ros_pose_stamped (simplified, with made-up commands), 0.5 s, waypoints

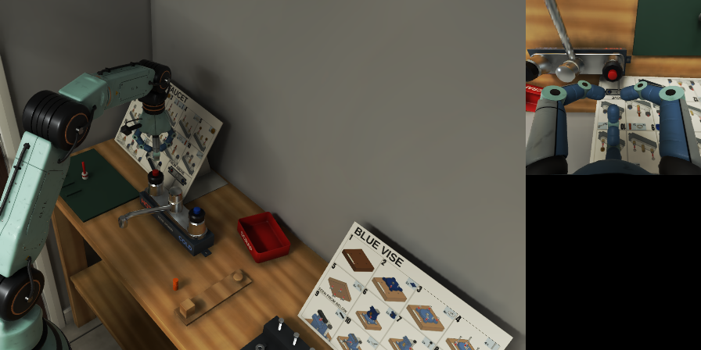R 488 182 205, 0 -1 -100, 52 85 -1, 24, tips 0 -21 132, 17 10 132, -17 10 132. Base. Camera -189 -810 1125, 59 50 -63, 71 -70 11
pose: {position: {x: 0.4877, y: 0.1822, z: 0.2048}, orientation: {x: -0.272, y: -0.962, z: 0.005, w: 0.001}}
gripper: {position: 0.0239}
thumb: {thumb_x: 0.0000, thumb_y: -0.0212, thumb_z: 0.1323}
index: {index_x: 0.0167, index_y: 0.0097, index_z: 0.1321}
middle: {middle_x: -0.0167, middle_y: 0.0097, middle_z: 0.1321}
base: {forward: 0.0000, left: 0.0000, turn_left: 0.000}

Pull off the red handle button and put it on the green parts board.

pose: {position: {x: 0.4867, y: 0.1818, z: 0.1916}, orientation: {x: -0.272, y: -0.962, z: 0.005, w: 0.001}}
gripper: {position: 0.0257}
thumb: {thumb_x: 0.0000, thumb_y: -0.0213, thumb_z: 0.1322}
index: {index_x: 0.0181, index_y: 0.0109, index_z: 0.1327}
middle: {middle_x: -0.0181, middle_y: 0.0108, middle_z: 0.1327}
base: {forward: 0.0003, left: -0.0002, turn_left: 0.000}
